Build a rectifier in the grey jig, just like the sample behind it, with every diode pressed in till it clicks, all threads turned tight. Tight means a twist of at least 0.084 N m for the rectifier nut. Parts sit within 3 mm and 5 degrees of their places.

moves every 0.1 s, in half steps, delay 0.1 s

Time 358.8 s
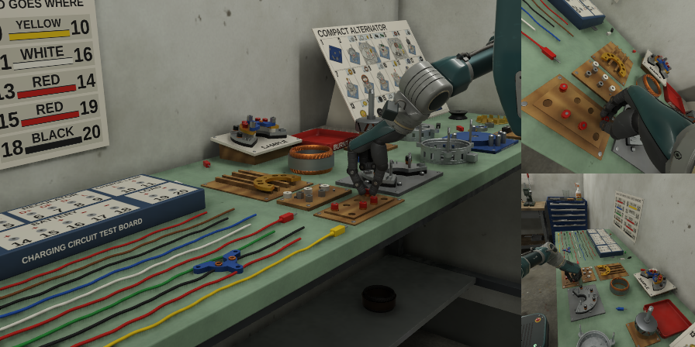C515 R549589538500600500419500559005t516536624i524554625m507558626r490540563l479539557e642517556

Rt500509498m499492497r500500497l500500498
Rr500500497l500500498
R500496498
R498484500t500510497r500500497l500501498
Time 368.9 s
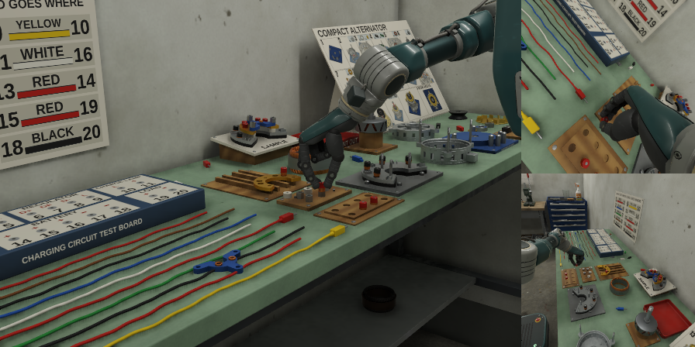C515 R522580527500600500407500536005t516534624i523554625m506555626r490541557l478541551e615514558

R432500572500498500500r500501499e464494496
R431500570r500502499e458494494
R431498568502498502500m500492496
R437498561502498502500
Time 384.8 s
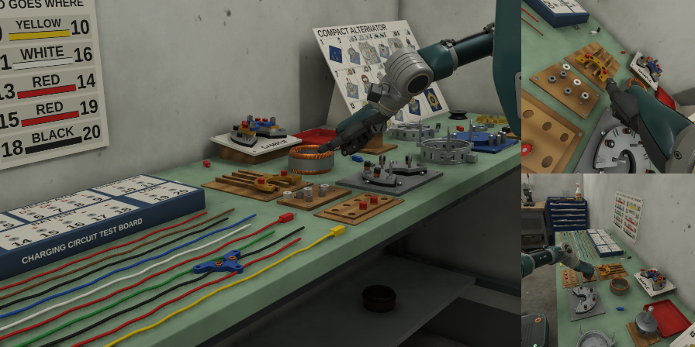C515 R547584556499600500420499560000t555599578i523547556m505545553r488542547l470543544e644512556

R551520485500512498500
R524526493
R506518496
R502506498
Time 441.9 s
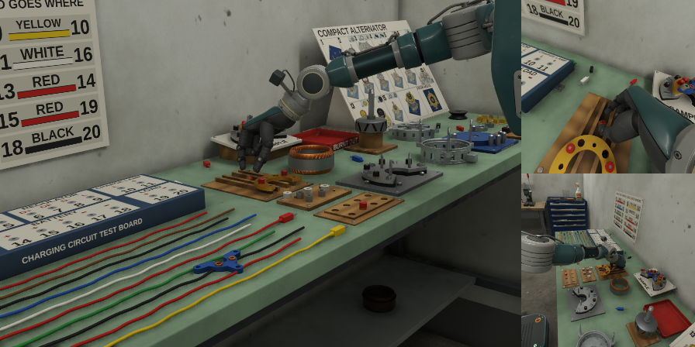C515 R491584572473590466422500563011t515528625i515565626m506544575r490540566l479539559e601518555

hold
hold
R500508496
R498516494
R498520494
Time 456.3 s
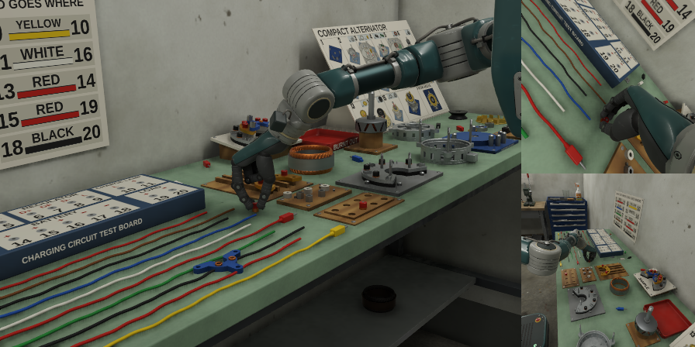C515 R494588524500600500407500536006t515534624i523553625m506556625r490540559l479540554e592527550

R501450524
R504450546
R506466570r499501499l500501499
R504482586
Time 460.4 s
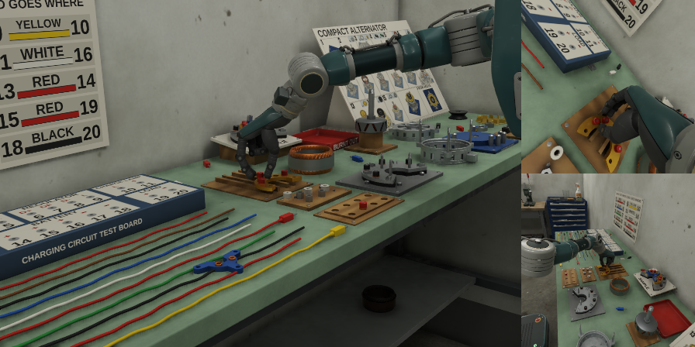C515 R496584558500600500406500535020t515529625i523564625m507564626r490540565l478540556e601521554

hold
Rl500500502
hold
R500496496
R500482496
R506466494500502500500t500499500i500501501m500501500l501499501
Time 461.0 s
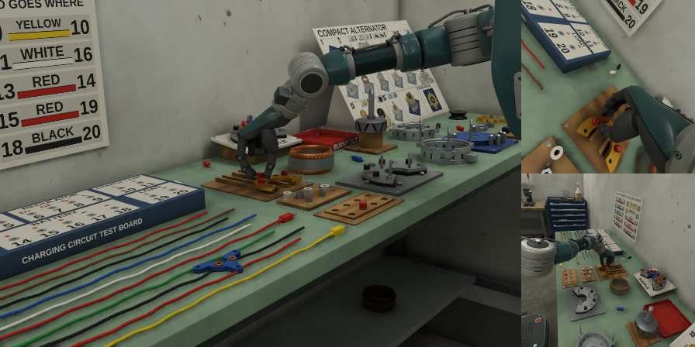C515 R496584558500600500406500535020t515530625i524564625m507564626r490540566l478540559e601521554

R527464477500514500500
R550472457502526500500i500501500
R567484442502536500500
R577494436500540500500e536502506
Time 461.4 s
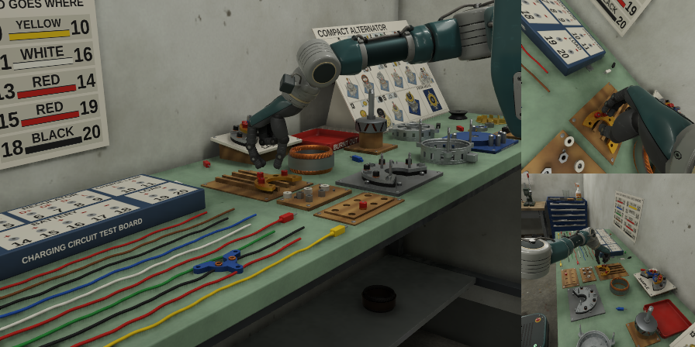C515 R505577550500600500414500550022t515529625i524565625m507565626r490540566l479539559e608519556

R581500432500542498500e530504504
R581500432500544498500e518508501
R581502430500544498500e512516499
R581500430500542498500e504516498
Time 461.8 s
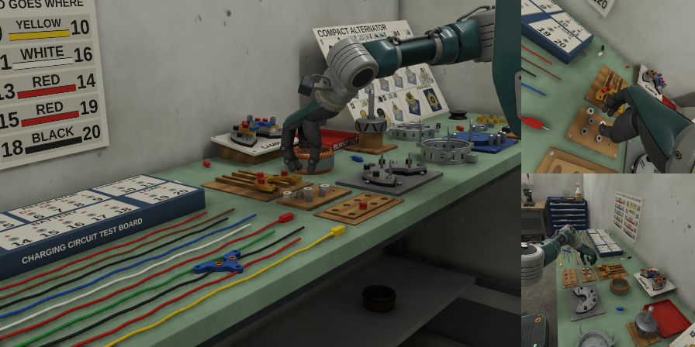C515 R520577538499600500431499572022t515529625i524565625m507565626r490540566l479539559e612520557

R581500432500542498500e496518496
R581502432500542498500e488522493
R573510438500540498500e484528491
R559520447500534498500
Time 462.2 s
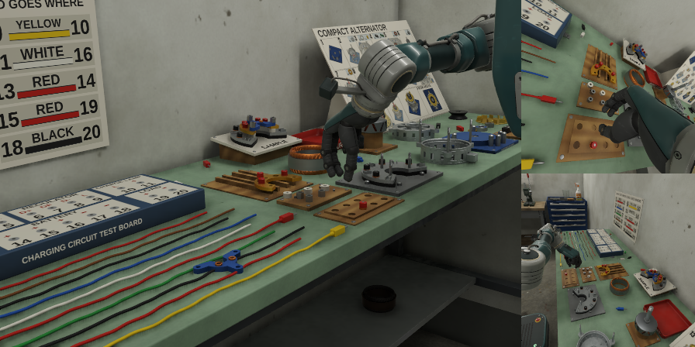C515 R539577523499600500459499591022t515529625i524565625m507565626r490540566l479539559e611526555

R536528466500520496500
R517530483
R506520494500502498500
R502508496
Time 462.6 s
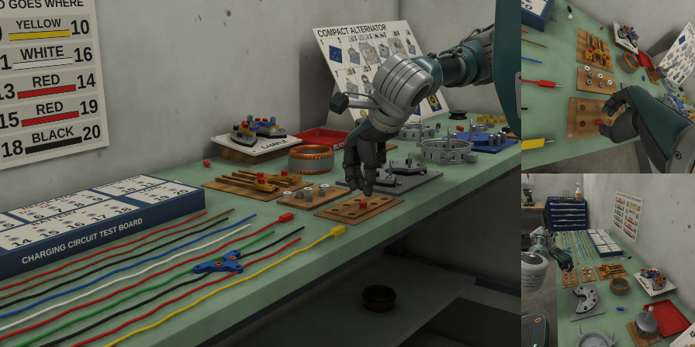C515 R544583519500600500468500595022t515529625i524565625m507565626r490540566l479539559e610531554

hold
hold
R500512498
R498522498
R500526498
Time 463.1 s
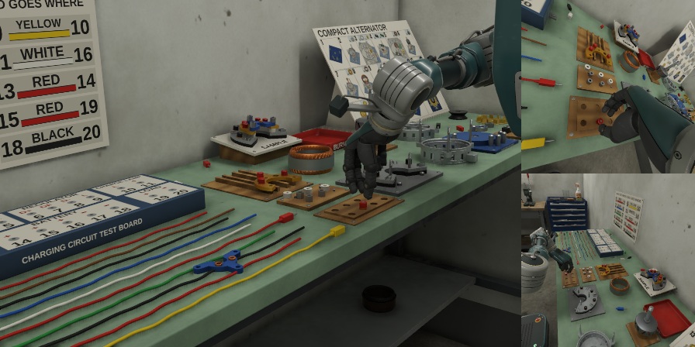C515 R544585519500600500468500595022t515529625i524565625m507565626r490540566l479539559e610532553

R500522498
R500514498
hold
hold
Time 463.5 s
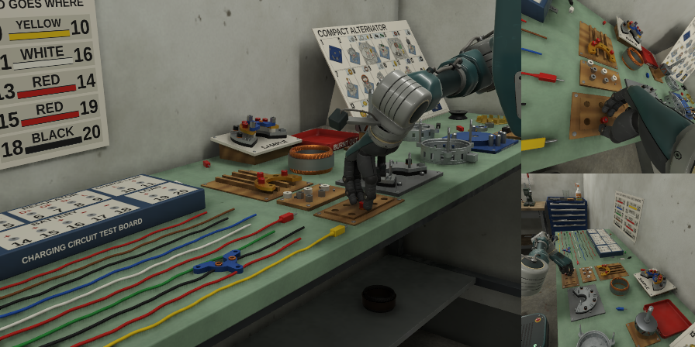C515 R543589519500600500468500595022t515529625i524565625m507565626r490540566l479539559e610533553

Rt500504500i500497500m500496500
Rt500506500i500495500m500494500
Rt500506500i500495500m500494500
Rt500506500i500495500m500494500
Rt500506500i500495500m500494500
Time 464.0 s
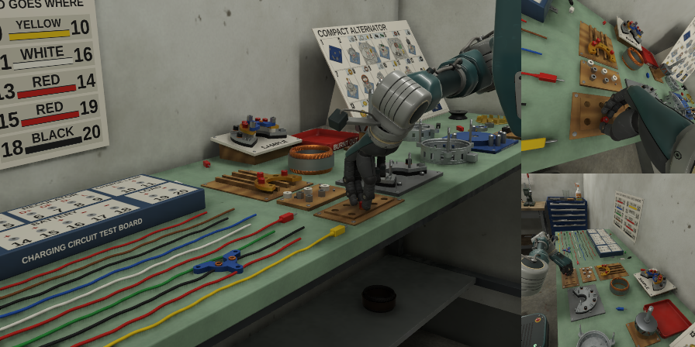C515 R543589519500600500468500595011t515534625i524561625m507559626r490540566l479539559e610533553

Rt500501499i500495500m500498499
Rt500500499i500494500
Ri500494500
Rt500504499i499499499m499497499
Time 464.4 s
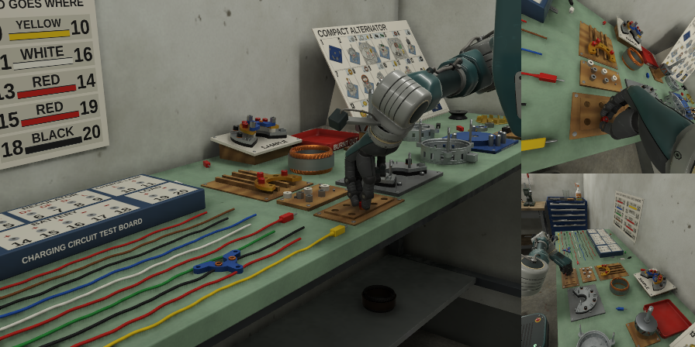C515 R543588519500600500468500595008t515534625i524555626m507558626r490540566l479539559e610533553

Rt501509498i499499499m499496499r500500499l500500499
Rt501512497m499495498r500500497l500500497
Rt501510497i499497499l501500497
Rr500500497
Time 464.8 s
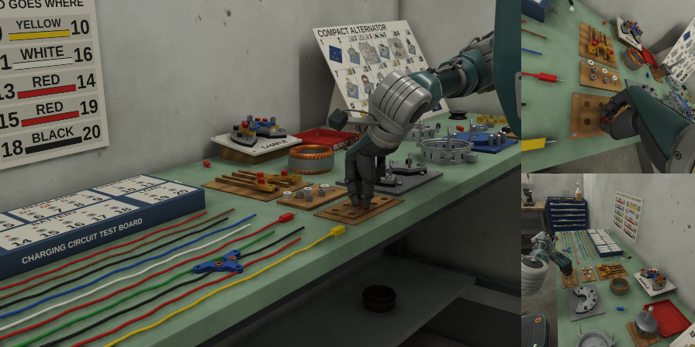C515 R543588519500600500468500595005t515536624i524555626m506557626r490540564l479539558e610533553

Rt500508498i499496498r500500497l501501498
Rl500500498
Rr500500497l500500498
Rr500500497l500500498
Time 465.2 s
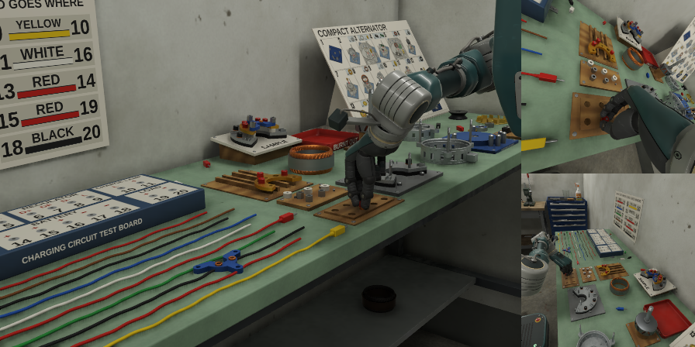C515 R543588519500600500468500595005t515536625i524554625m506557626r490540561l479540555e610533553

R500496498
R500482498
R496466502t499508497i499497499r500501498l500501499e498478508
R481454519
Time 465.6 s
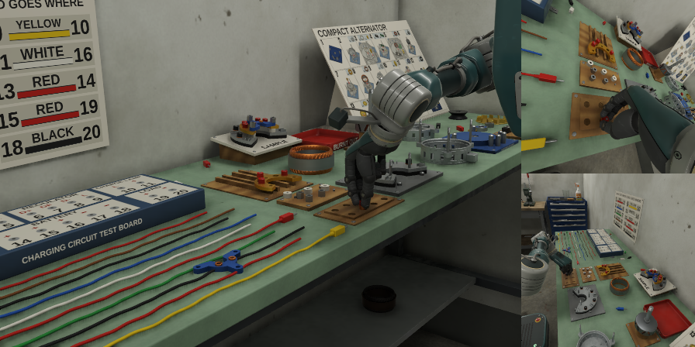C515 R543586519500600500468500595005t515536625i524554625m506557626r490540559l479540553e610531553

R466450540
R449466561500498500500r499501499l500501499
R440486573e500474506
R434498577500498500500e494480504
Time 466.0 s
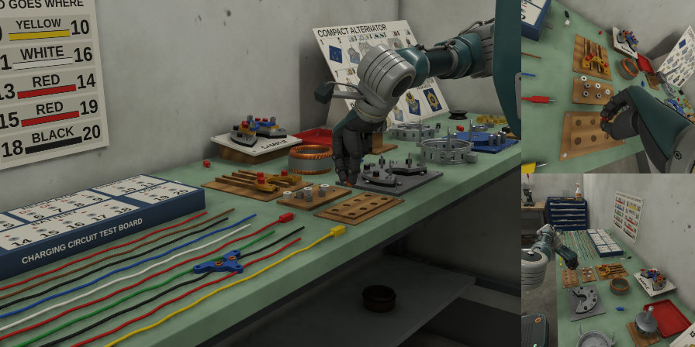C515 R535578529500600500467500594005t515536624i523554625m506557626r490541557l478541552e609525555

R434500577t499510497i499496499m500494498r500502499e488486501
R434500577t499511497e484492499
R436498577500498502500m500493497e478492497
R434500577e472494495
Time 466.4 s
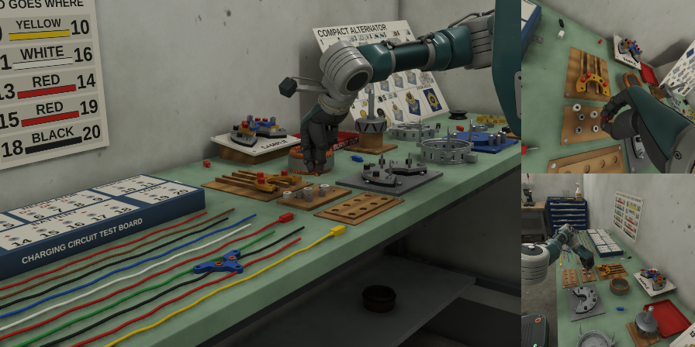C515 R521578547501600499466501594005t514536624i523554625m506558626r490543556l478542551e606523555

R436500575502498502500l500500499e464496492
R439504569t500511496i499496498e463498490
R449506561502498500500
R468516538
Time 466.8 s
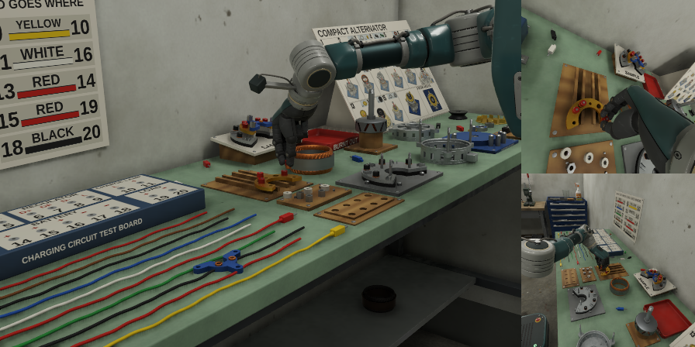C515 R508579563501600499465501594005t514536624i523554625m506558626r490543556l478542551e598522553

R485524515
R496518502
Rt500507498i500498499m500494497
hold
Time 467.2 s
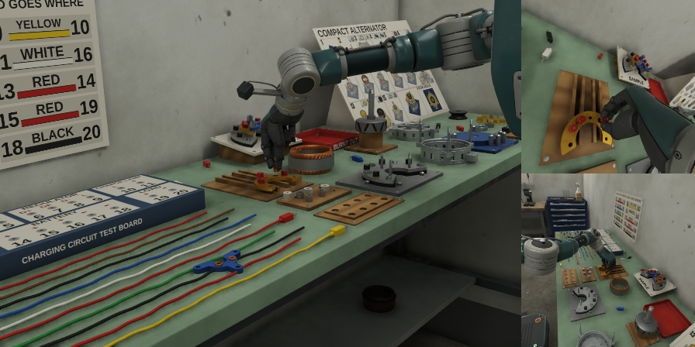C515 R505582567501600500465500594005t514536624i523554625m506558626r490543556l478542551e596523552

Rl501500501
R500502496
R498504496
R498508496
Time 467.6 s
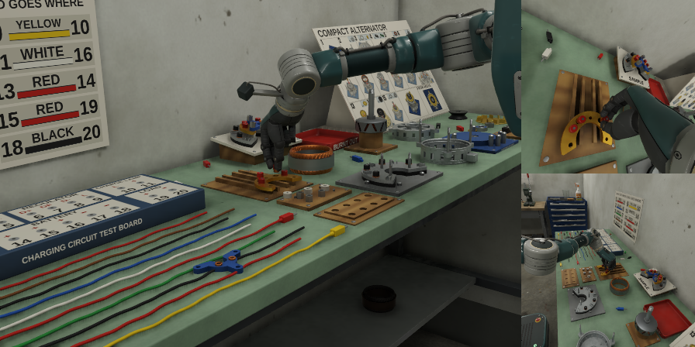C515 R505583567501600500465500594005t514536624i524554625m506558626r490543556l478542551e596524552

R498508498
R500506498t500509497
Ri499497499m500493497
hold
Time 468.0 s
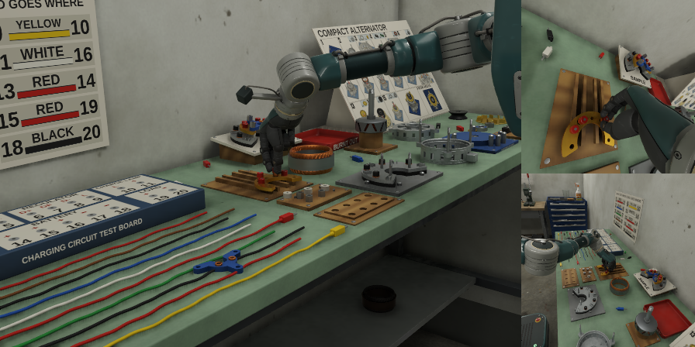C515 R504584567501600500465500594005t514536624i524554625m506558626r490544556l478542551e596524552

hold
R500500496t499508498i499498500m499495498
Rt499506498i500499500r500499500
Rt499505499m500496498r500499501l500500501
Rr500499502l500499502
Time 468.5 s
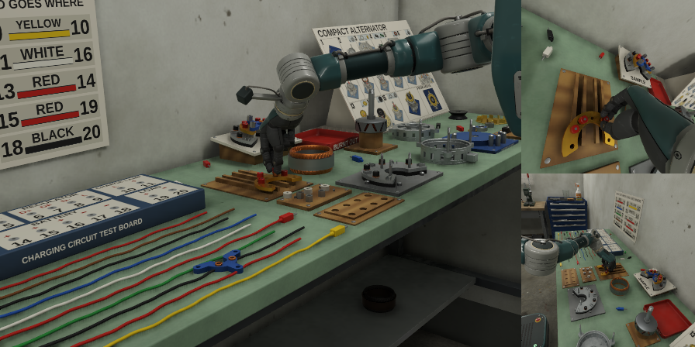C515 R504584567501600500465500594005t514536624i523554625m506558626r490543556l478542551e596524552

Rt499504499i500499500r500499503
Rm500496499l501499502
Rt500504499r500499502
Ri499500500l501500502
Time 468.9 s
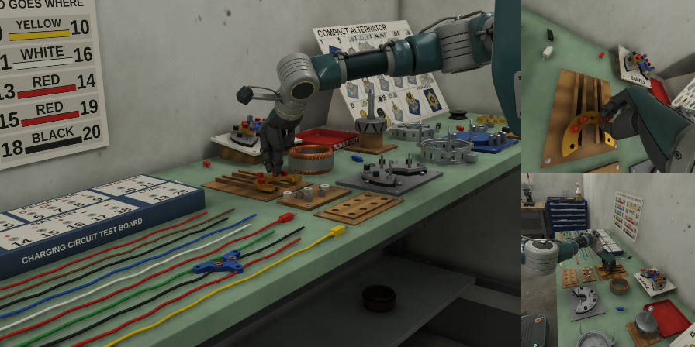C515 R504584567501600500465500594006t514535625i524554625m507558626r490542559l478540554e596524552

Rt500503499m500497499l500500501
Rt500501500i500500499m500499500l500500499
Rt500499500i501500500m500501500r500500499l500500499
Rt500499500i501501500
Rt500498500i500502501m500502500
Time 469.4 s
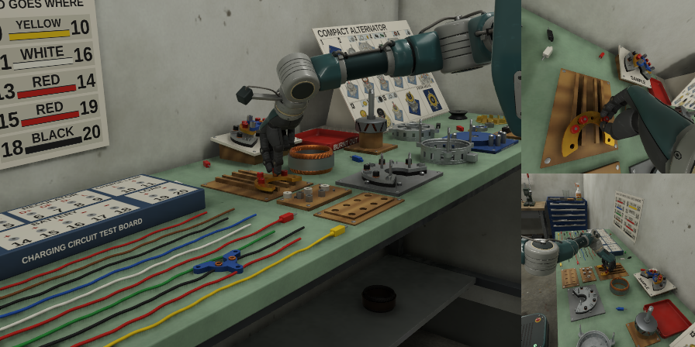C515 R504584567501600500465500594007t514535625i524555625m507559626r490541560l478540554e596524552

Rt500497500i500503500m500503500
Rt500495500i500508500m500506500r500500501l500500501
Rm500504500r500500502l500500502
Rt501498500m500502499
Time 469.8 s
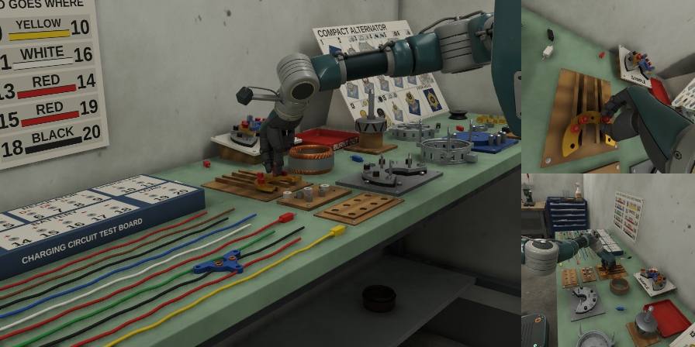C515 R504584567501600500465500594017t514530625i524560625m507564626r490541560l478540554e596524552

Rr500500502l500500502
Rr500500502
Ri499501500r500500502l500500502
Rr500500502
Rr500500502l500500502
Rl501500501
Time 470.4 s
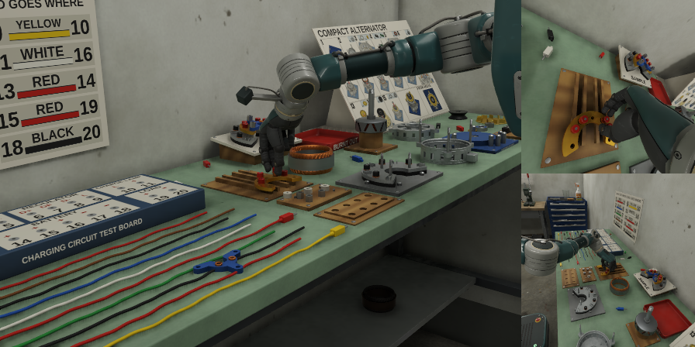C515 R504584567501600500465500594020t515529625i523564625m507564625r490541564l478540558e596524552

Rr500499501
Rr500499501l501499501
R500498496r500499501
R500488496
R500476496
R502472498
R502476498
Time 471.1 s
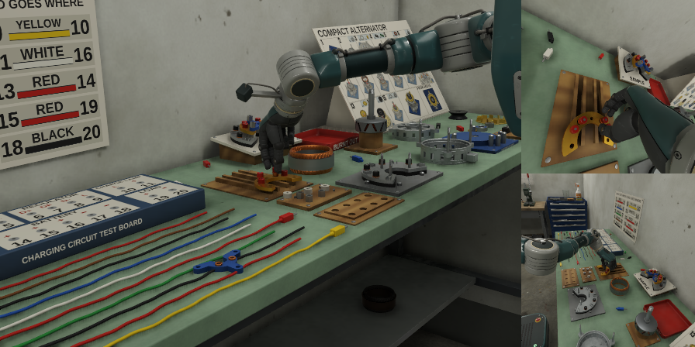C515 R504581567500600500465500594020t515529625i523564625m507564625r490540566l479539559e596523552

R500486498
hold
R500498496
hold
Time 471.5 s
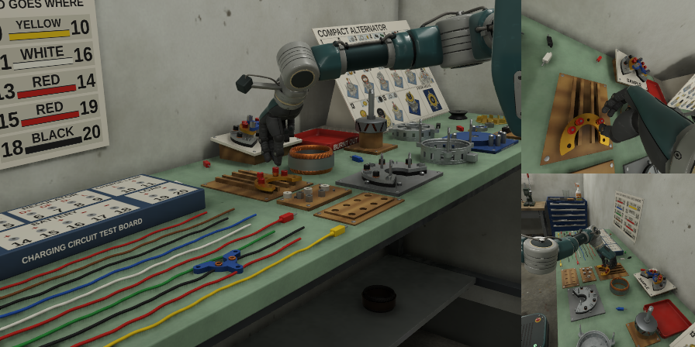C515 R504579567501600500465500594020t515529625i523564625m507564625r490540566l479539559e596522552

hold
Rt515507499i502513501m500505502r500500501
Rt539523491i503536498m500529505r499500517l500498505
Rt549541476i503560486m499561497r496527549l497507528
Rt535553462i501559475m498572482r492579546l488542544
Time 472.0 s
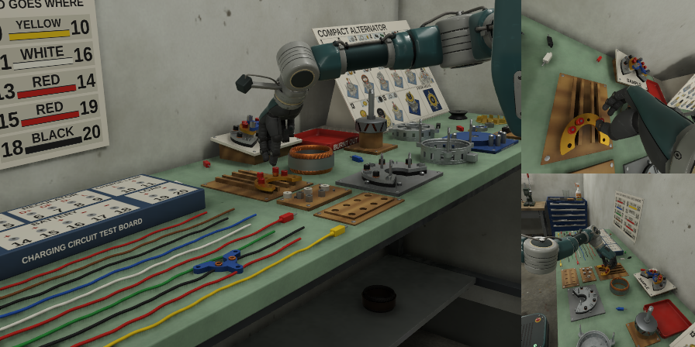C515 R504579567501600500465500594025t532536624i525579627m507573628r490539570l479538561e596522552

Rt503555456i500539477m497553477r493598515l477576524
Rt490536470i500518485m498526483l483575497
Rt491515487i500505496m499512489r500532481l493538487
Rt496503498i499492506m500502497r500510491l500512490
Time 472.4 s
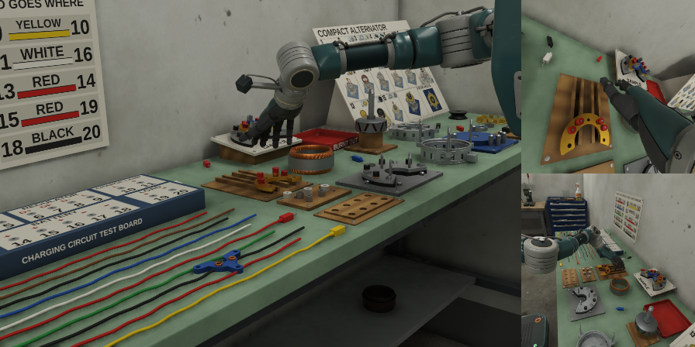C515 R504579567501600500465500594028t560601575i527639601m504648608r482636606l458615593e596522552

Rt502499501i498471513m500482510r501495504l501500499
Rt504496503i497452508m500455514r502469513l504486507
Rt504495504i498455498m500445504r503449509l507464509
Rt503495504i499471491m500456494r503450497l508456500
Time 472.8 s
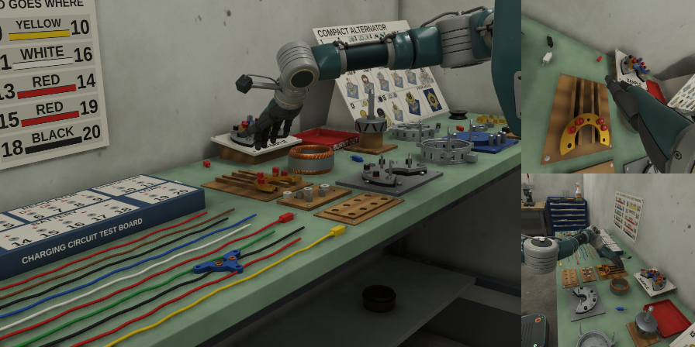C515 R504579567501600500465500594004t561601576i524610613m504629617r484630609l460614592e596522552

Rt502497502r502471493l505470495
hold
Ri500499500r500496498l501495497
Ri499492497m501491496r501490495l501491494
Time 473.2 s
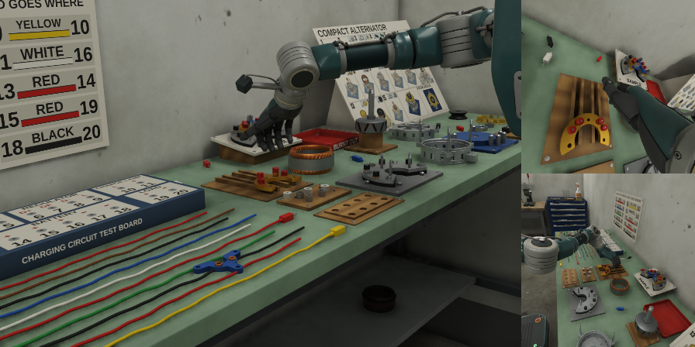C515 R504579567501600500465500594000t564596580i523581605m504585611r487580607l468571593e596522552

R500502496i499487493m501485492r501485491l502488492
R500504496500498500500i499487493m500486492r501487492l501490493
R500506494500496500500i500489492m500488491r500488491l501491492
R502506496i500490491m500489490r500490490l501493492
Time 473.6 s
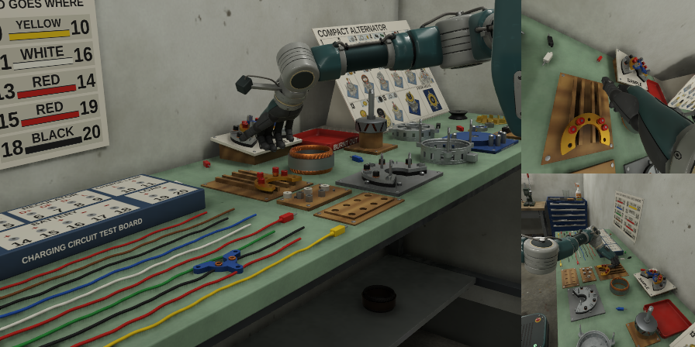C515 R504579567501600500464500593000t564596580i522569598m505571604r488566599l470559585e596523552

R502506494500498502500i500492490m500490489r500491490l501494491
R500504494500496502500i500493490m500492489r500493489l500495491
R500504494500496500500i500495490m500494489r500494489l500496491
R502504496i500494490m500493488r500494489l500496491
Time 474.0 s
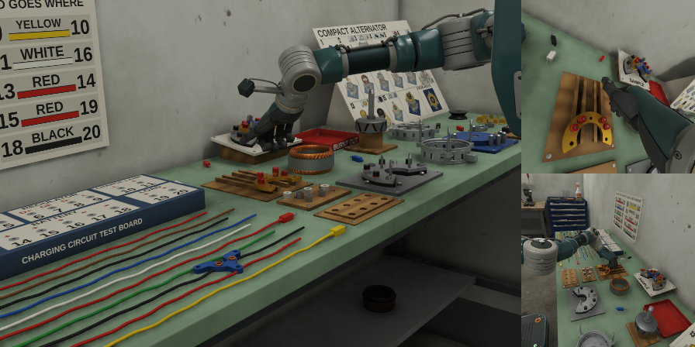C515 R504581566500600500461500592000t564596580i522557585m505558589r488554584l471550573e597523552

R502506494500498500500i500494489m500493488r500494488l500496491
R500506494500496500500i500494489m500494488r500495488l500496491
R500504496i500500499m500500499r500500499l500500499
R500504496500498500500t499501500i500500499m500500499r501500500l501500500
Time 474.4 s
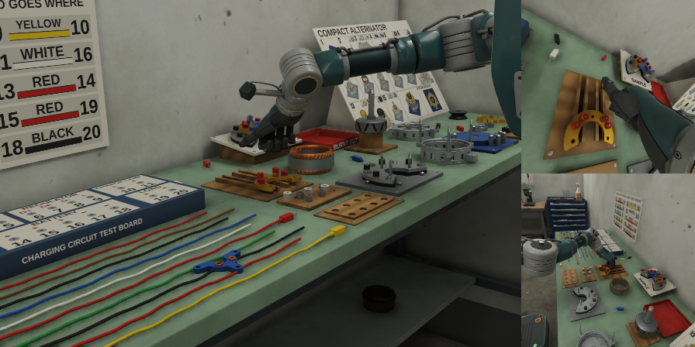C515 R504582565500600500460500591000t564596580i522549571m505550574r488547569l471545561e597524552

R500504494500496500500t497501500i500500499m500500499r500500499l501500500
R502506494t496502499i500500498m500500498r500500498l500500499
R502504496502498500500t496502499i500500497m500500497r500500498
R500504496502498500500t495502499i500500497m500500496r500500497l499500499e498498500
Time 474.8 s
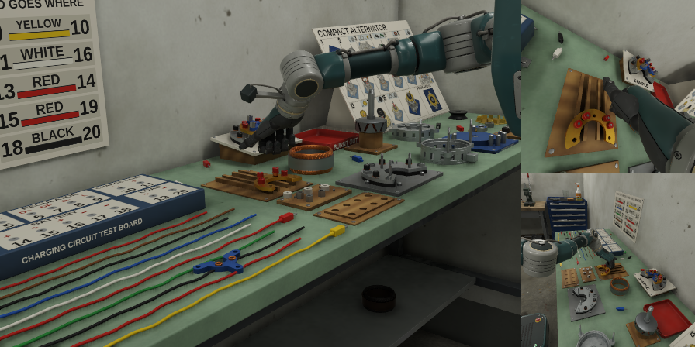C515 R504584565500600500458500591000t561597579i522550571m505550574r488547569l471546562e598525552

R500504494500496500500t495502499i500500497e502494502
R500504494i500500496m500500496r500500496l500500498
R502506496500498500500t497501500i500500496m500500496r500500497
R500506496500498500500t498501500i501500496m500500496r500500497l500500498
